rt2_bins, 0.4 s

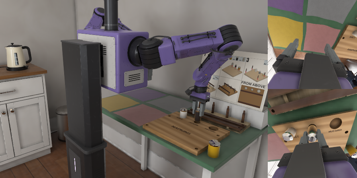R 463 -223 80, 0 0 -100, 2 -100 0, 33. L 419 171 212, 0 0 -100, 1 -100 0, 94. Base. Camera -561 -871 567, 62 72 -29, 76 -65 1

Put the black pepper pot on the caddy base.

0 127 128 126 128 128 128 175 128 128 128 128 128 128 0 128 128 128
